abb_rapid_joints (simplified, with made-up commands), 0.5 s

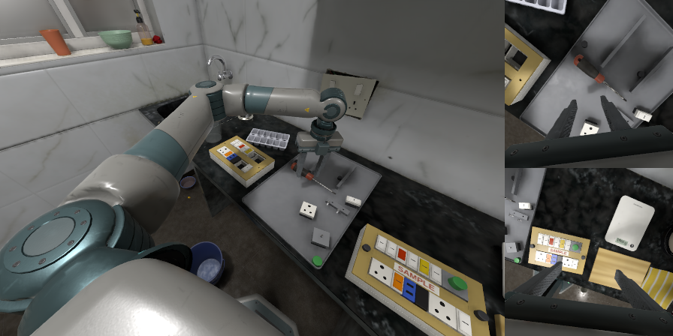R joints 107 70 -80 123 -70 108 -123, 440 -383 1090, 0 0 -100, 0 -100 0, 128. L joints 90 29 -87 102 -90 93 -72, 593 107 932, -1 0 -100, 58 -81 -1, 58. Torso joints 661. Base. Camera 123 43 1388, 59 39 -71, 55 -84 0
T_ROB_R: MoveAbsJ [107.1,69.8,-79.7,123.1,-70.0,108.4,-122.9], v10, fine, tool0;
T_ROB_R: g_MoveTo 128.0;
T_ROB_L: MoveAbsJ [89.6,29.1,-86.7,101.9,-89.5,93.2,-71.7], v10, fine, tool0;
T_ROB_L: g_MoveTo 57.5;
Set_torso [660.5];
Set_base [0.0,0.0,0.0];

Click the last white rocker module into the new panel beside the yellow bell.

T_ROB_R: MoveAbsJ [107.1,69.8,-79.7,123.1,-69.9,108.4,-122.9], v10, fine, tool0;
T_ROB_L: MoveAbsJ [89.3,11.0,-87.0,88.4,-90.6,92.7,-89.0], v300, fine, tool0;
Set_base [-0.1,0.0,0.0];
